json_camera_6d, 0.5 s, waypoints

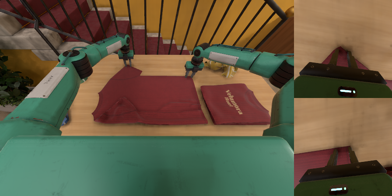R 326 -170 759, 0 54 84, 100 0 0, 35. L -159 -279 829, 1 54 84, 100 0 -1, 29. Base. Head 0 57. Camera 1385, 0 -54 -84
{"right": {"position": [0.326, -0.170, 0.759], "rotation": [0.001, -0.842, 0.539, 1.000, -0.001, -0.003], "gripper": 0.035}, "left": {"position": [-0.159, -0.279, 0.829], "rotation": [0.009, -0.841, 0.541, 1.000, 0.002, -0.014], "gripper": 0.029}, "base": [0.000, 0.000, 0.000], "head": [0.002, 1.001]}

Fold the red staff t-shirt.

{"right": {"position": [0.322, -0.169, 0.761], "rotation": [0.002, -0.842, 0.540, 1.000, 0.000, -0.004], "gripper": 0.014}, "left": {"position": [-0.159, -0.278, 0.831], "rotation": [0.010, -0.841, 0.541, 1.000, 0.008, -0.007], "gripper": 0.012}, "base": [0.000, 0.000, 0.000], "head": [0.002, 0.999]}
